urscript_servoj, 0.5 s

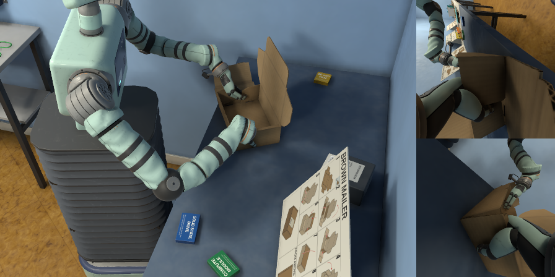R joints 41 31 -41 91 83 -68 -49, 505 -48 21, 43 8 -90, -19 98 -1, 5, tips 12 31 104, 18 48 104, 4 49 104. L joints 12 38 -21 114 60 -52 -58, 481 180 36, 74 5 -68, -7 100 1, 0, tips 12 -33 103, 16 -43 105, 4 -41 104. Torso joints 259. Base. Camera 413 -1186 1173, -4 71 -70, 100 1 -4
servoj([0.7202, 0.5374, -0.7076, 1.5949, 1.4556, -1.1797, -0.8519]) # right
rq_move(240) # right
set_thumb([0.012, 0.031, 0.104]) # right
set_index([0.018, 0.048, 0.104]) # right
set_middle([0.004, 0.049, 0.104]) # right
servoj([0.2112, 0.6682, -0.3698, 1.9839, 1.0485, -0.9012, -1.0047]) # left
rq_move(255) # left
set_thumb([0.012, -0.033, 0.103]) # left
set_index([0.016, -0.043, 0.105]) # left
set_middle([0.004, -0.041, 0.104]) # left
set_torso([0.259])
set_base([0.000, 0.000, 0.0000])

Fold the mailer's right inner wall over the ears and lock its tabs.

servoj([0.7061, 0.5397, -0.7024, 1.5949, 1.4665, -1.1680, -0.8712]) # right
rq_move(255) # right
set_thumb([0.014, 0.046, 0.098]) # right
set_index([0.017, 0.040, 0.101]) # right
set_middle([0.004, 0.048, 0.103]) # right
servoj([0.2107, 0.6669, -0.3707, 1.9796, 1.0469, -0.8952, -1.0115]) # left
rq_move(254) # left
set_thumb([0.011, -0.057, 0.091]) # left
set_index([0.017, -0.028, 0.097]) # left
set_middle([0.005, -0.025, 0.093]) # left
